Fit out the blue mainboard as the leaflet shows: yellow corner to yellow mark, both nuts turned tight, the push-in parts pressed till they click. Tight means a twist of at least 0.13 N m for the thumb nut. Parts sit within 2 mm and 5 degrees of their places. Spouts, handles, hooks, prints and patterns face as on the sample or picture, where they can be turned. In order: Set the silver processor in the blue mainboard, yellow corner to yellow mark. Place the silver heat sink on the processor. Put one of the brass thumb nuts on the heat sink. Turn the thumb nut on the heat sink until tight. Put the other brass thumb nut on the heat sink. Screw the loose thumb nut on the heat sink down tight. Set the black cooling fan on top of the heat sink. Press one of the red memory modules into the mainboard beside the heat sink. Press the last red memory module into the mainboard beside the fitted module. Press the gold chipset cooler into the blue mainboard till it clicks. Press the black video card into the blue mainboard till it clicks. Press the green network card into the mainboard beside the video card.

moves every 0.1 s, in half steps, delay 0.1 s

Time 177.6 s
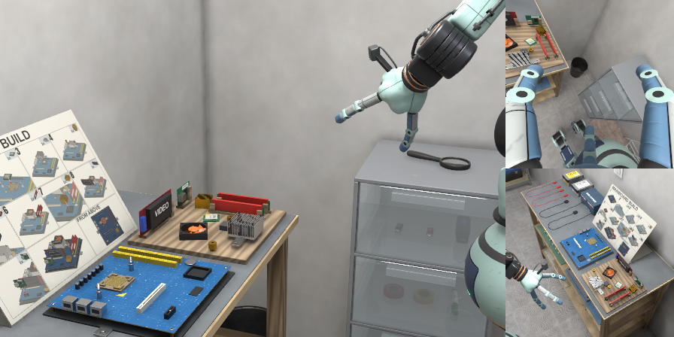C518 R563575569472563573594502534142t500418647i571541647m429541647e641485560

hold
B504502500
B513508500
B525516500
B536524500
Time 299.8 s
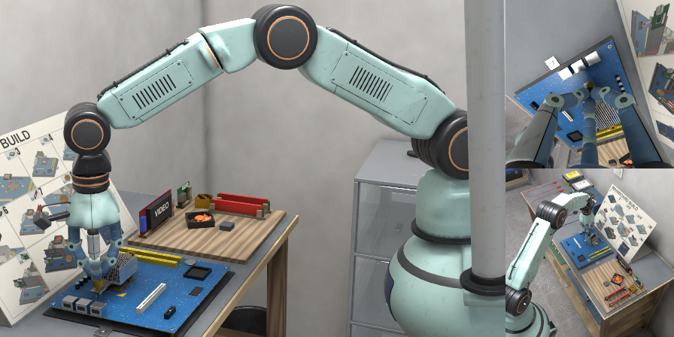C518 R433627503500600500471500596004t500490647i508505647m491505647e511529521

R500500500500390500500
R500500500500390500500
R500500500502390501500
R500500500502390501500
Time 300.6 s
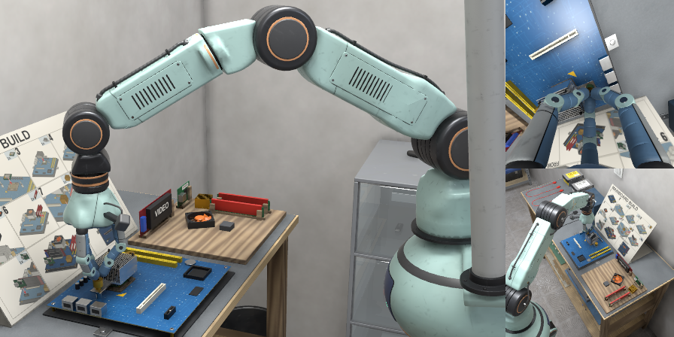C518 R433627503500600500403500475004t500490647i509505647m491505647e511530521

R500500500502390501500
R500500500500390500500
R500500500501390498500
R500500500503390500500
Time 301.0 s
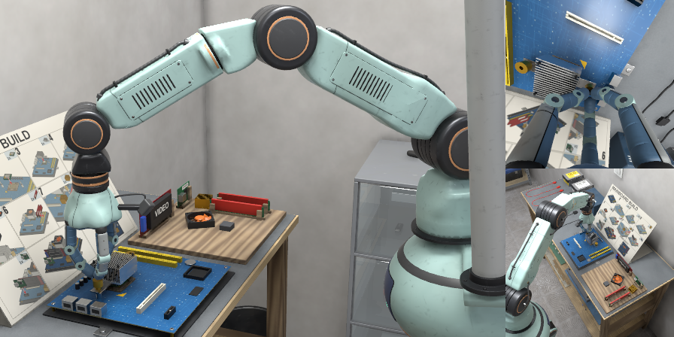C518 R433627503500600499461499408004t500490647i509505647m491505647e511530522

R500500500502390501500
R500500500500390500500
R500500500500390500500
R500500500502390501500
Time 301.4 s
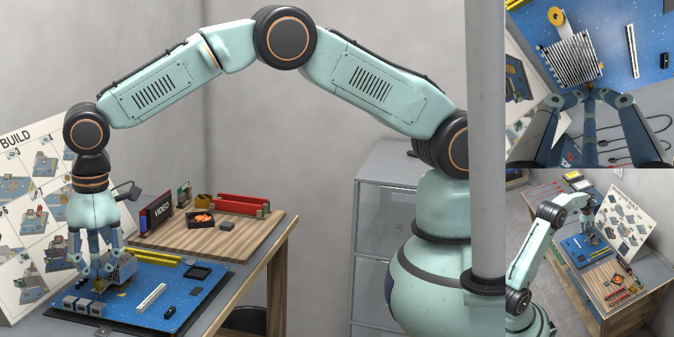C518 R433627503500600500541500409004t500490647i508505647m491505647e511530522

R500500500502392501500
R500500500502390501500
R500502500500398500500
R500508500500436500500
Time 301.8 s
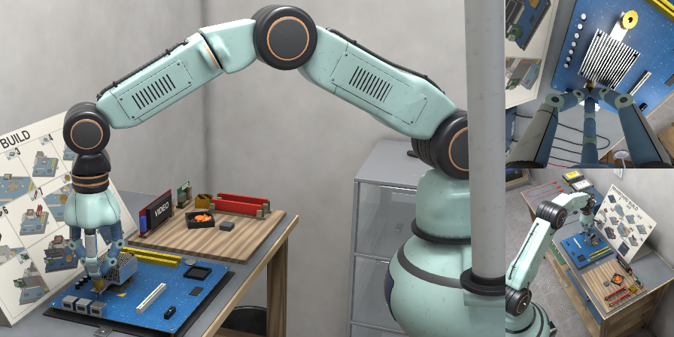C518 R433627503500600500595500467004t500490647i509505647m491505647e511530522

R500516500500476500500
R500518500
R500518500500508500500
R500518500500546500500
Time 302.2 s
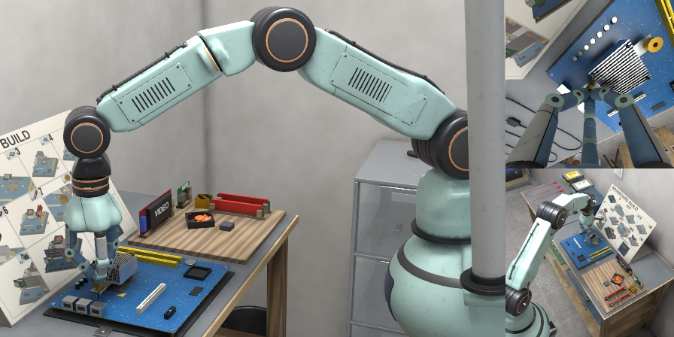C518 R433629503500600499600500496003t500490647i508505646m491505647e510530522

R498518499498588499500
R498518499498608499500
R500516500498612499500t500500499i502500502
R500516500498612499500
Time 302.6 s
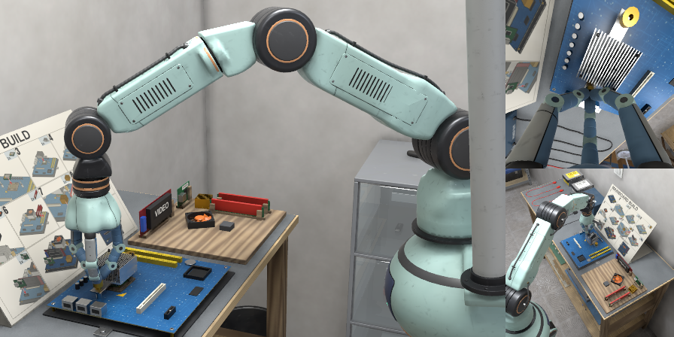C518 R433629503500600500584500446002t500491647i507504645m492505647e510531521

R500516500498612499500i503501503
R498516499498612499500m501499500
R498516499498612499500
R499516502500612497500i504503504
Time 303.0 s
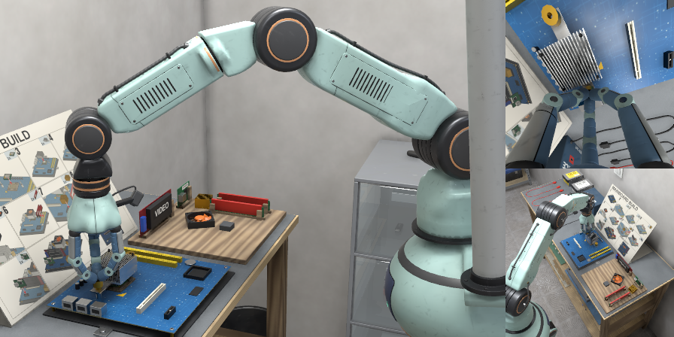C518 R433629503499600499519500402002t500490646i507503645m491505647e510531521

R499516502500612497500t500501500
R499516502498612499500
R502516501500612500500i505504504
R502516501500612500500m501500499
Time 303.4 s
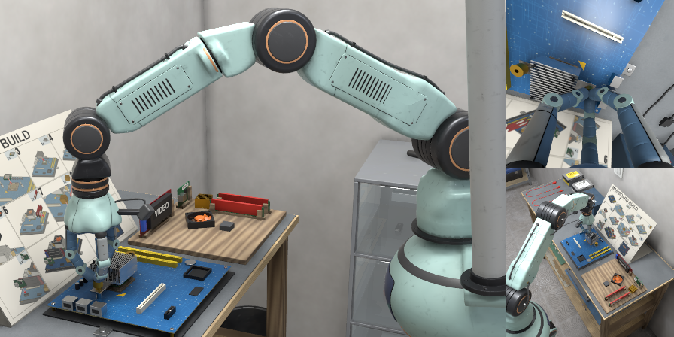C518 R433629503500600500450500413002t500490646i506503645m491504647e510531521

R502516501498612499500i506505504m501500499
R502516501498614499500i507505505
R502516501500612497500i507505505m502500499
R500516500500612497500i508506505
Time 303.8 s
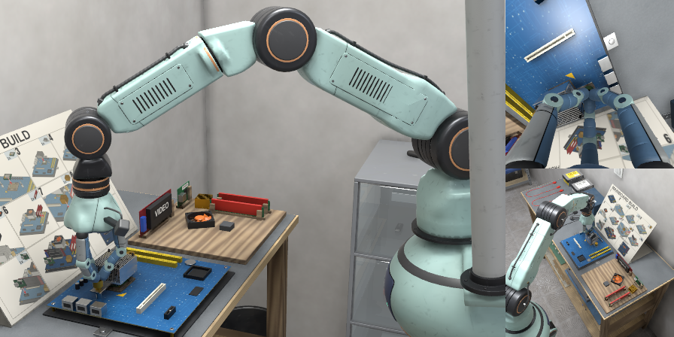C518 R433629503499600500401499487002t500491646i506503645m491505647e510530521

R500516500498610499500
R502516501498612499500
R503516500498614499500i509507505
R503518500498612499500m500496499
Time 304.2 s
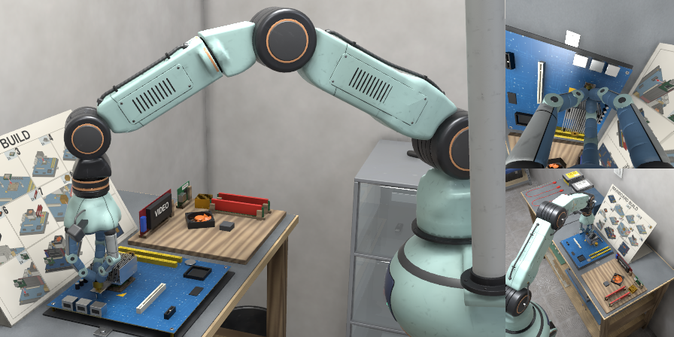C518 R433629503499600500423500564003t500490647i507503646m494509647e510531521

R503518500498612499500i508508505m499493499
R503518503497612497500i508509505m497491499
R504518501496614499500i508510505m495489499
R504514498497614500500i497500499m492489501
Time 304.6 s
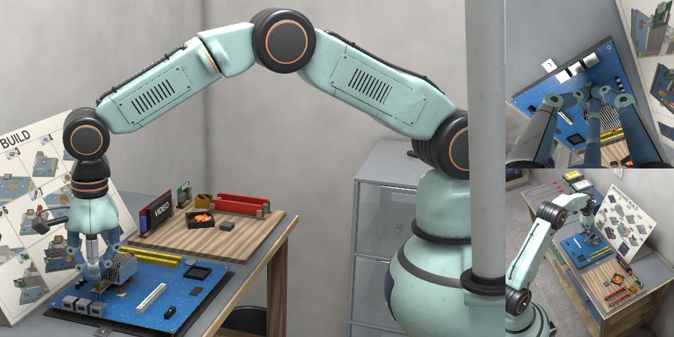C518 R432629503500600501493499600008t500491646i513507650m499512645e510531521

R504514498498612499500i494495496m491488501
R503514497497612497500t500500501m490487501
R503512497498604499500i496498497m489486501
R503502497498566499500t500499501i497501499m489485501
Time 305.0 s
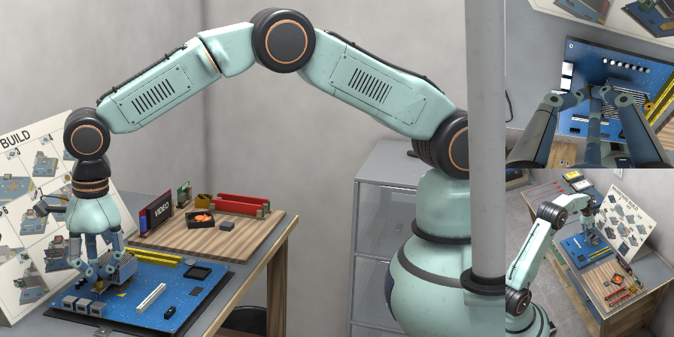C518 R432629504500600500569500573005t500491646i510503647m498512645e510531521

R502494494498528499500i498504500m490484501
R501488496m494487499
R500486500i499502500m501499500
R500490500i501500501m504506500
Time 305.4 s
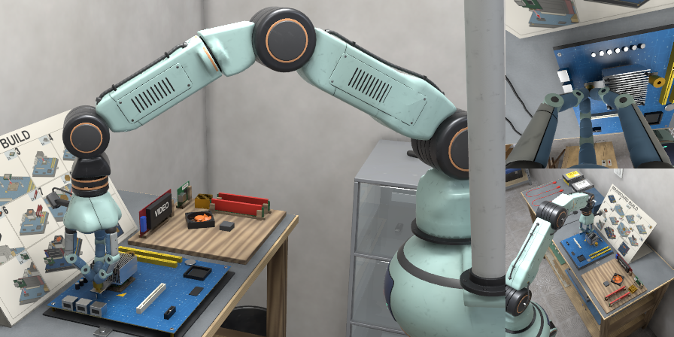C518 R433628503500600500587500550005t500490647i507505646m486498647e510530521

Rm505506500
Rm504505500
hold
Rt500499500i501501500m499502500
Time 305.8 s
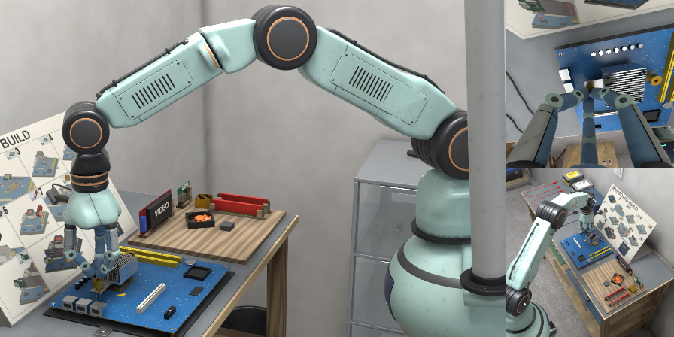C518 R433627503500600500587500549003t500490647i508505647m491504647e511530521

R502502501
R500504500502492501500
R500502500502456501500i501500500
R500502500500418500500
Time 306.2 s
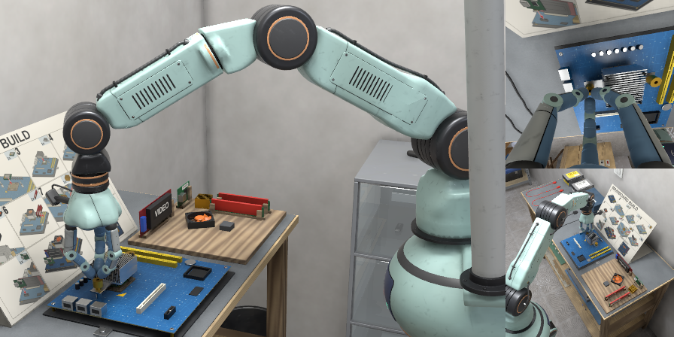C518 R433627503500600500586500551006t500489647i509506647m491506647e511530521

R500500500501398498500
R500500500503394500500
R500500500502394501500
R500500500500394500500
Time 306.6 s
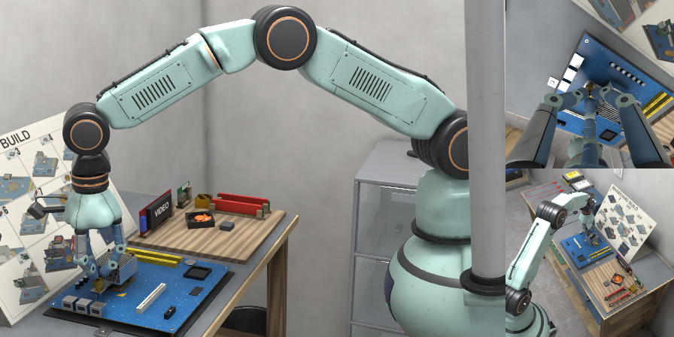C518 R433627503500600501524500597006t500489647i510505647m490506647e511530521

R500500500501394498500
R500502500501396498500
R500502500500394500500
R500500500500394500500
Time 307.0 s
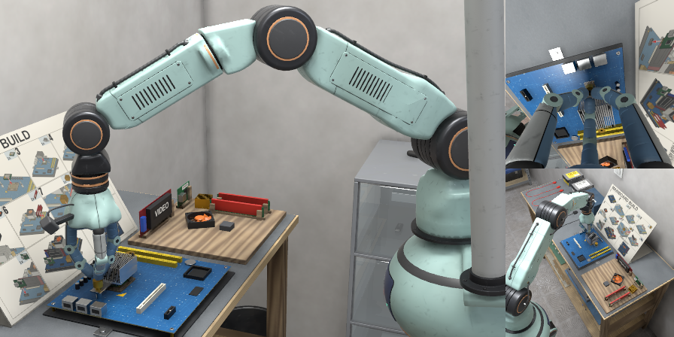C518 R433627503500600500458500591006t500489647i510505647m490506647e511530521

R500498500502394501500
R500500500503394500500
R500500500501394498500
R500502500501394498500
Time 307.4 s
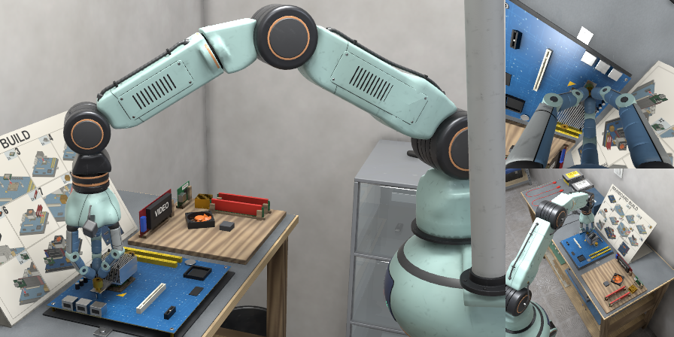C518 R433627503500600500403500524006t500489647i510505647m490506647e511530521

R500500500500394500500
R500500500500394500500
R500500500503394500500
R500504500503402500500
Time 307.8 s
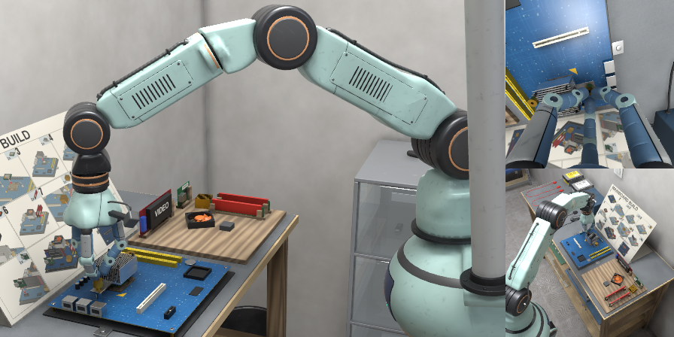C518 R433627503500600500415500448006t500489647i510505647m490506647e511530522

R500516500500440500500
R500530500500478500500
R500536500500496500500
R500542500500504500500
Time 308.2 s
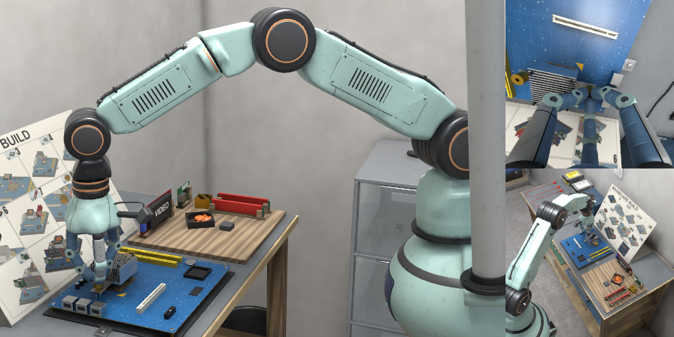C518 R433630503499600500440500420006t500489647i509505646m490505647e510531521

R499542502501524498500t500499500
R499542502500546497500
R500542500500558497500i500501501m501499500
R500542500500560497500t500505498i494497497m507496496
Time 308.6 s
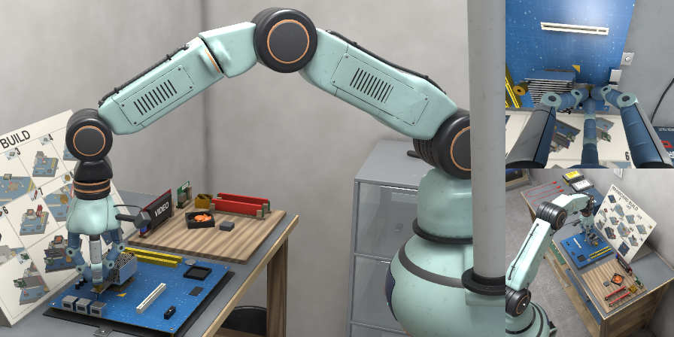C518 R433630503499600500427499431006t500489645i510505645m490506646e510531521

R500542500500558497500t500511495i486493492m515491491
R500540500500560497500t500518490i477488485m522486483
R500540500500560497500t500523486i470485477m529482475
R500540500500560497500t500524484i468484474m531480472
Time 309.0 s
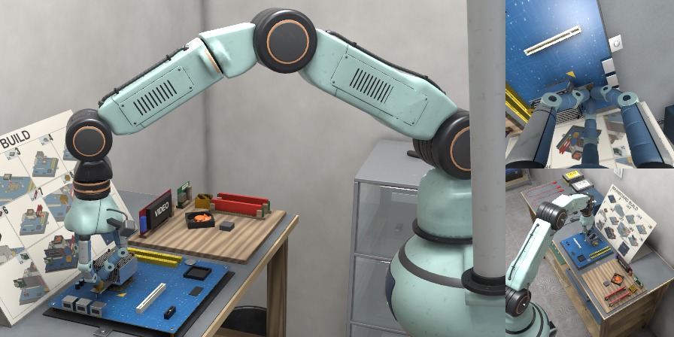C518 R433630503499600500404499473004t500491644i511504644m492507645e510531521

R501540498500560497500t500525484
R501540498500560497500
R501540498500560497500
R501540498500560497500t500524484
